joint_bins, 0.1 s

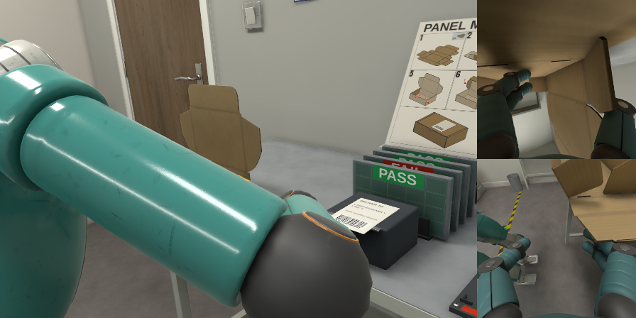R joints 33 69 -44 114 119 -41 15, 358 -129 807, 1 85 -52, 100 -2 -1, 82, tips 0 -50 145, 12 49 146, -12 49 147. L joints 25 55 -17 101 -76 46 18, 498 195 834, 40 -80 -46, 92 34 21, 83, tips 0 53 145, 12 -47 146, -12 -47 147. Torso joints 450. Base. Camera -34 -686 1192, 60 74 -31, 76 -65 -9

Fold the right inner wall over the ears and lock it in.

153 127 117 122 112 117 155 221 128 123 128 128 135 127 128 133 128 128 128 128 128 128 128 128 137 128 126 128 128 129 128 128 128 128 128 128 128 128
